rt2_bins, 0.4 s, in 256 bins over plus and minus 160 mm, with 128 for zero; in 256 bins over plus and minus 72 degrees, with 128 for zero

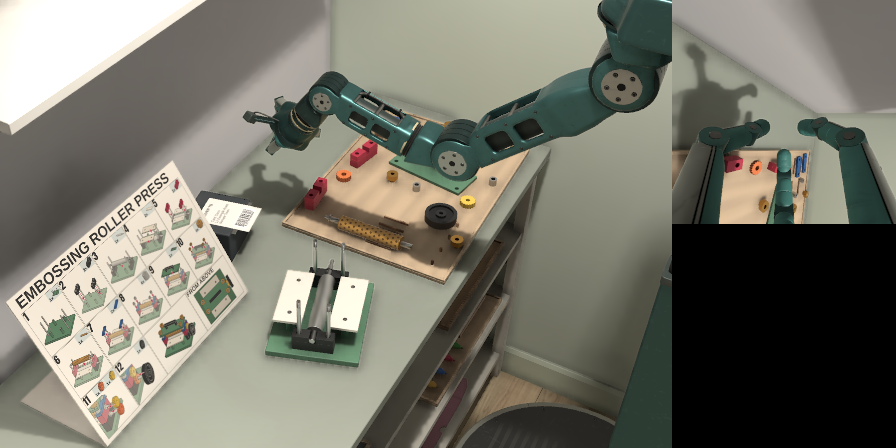R 737 -39 172, 55 -58 -60, -27 -80 53, 38, tips 0 -28 152, 24 14 152, -24 14 152. Base. Camera -133 1345 1303, 36 -67 -65, -88 -48 1

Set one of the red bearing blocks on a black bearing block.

0 104 110 100 158 137 88 188 128 128 128 128 128 128 128 128 128 128 128 128
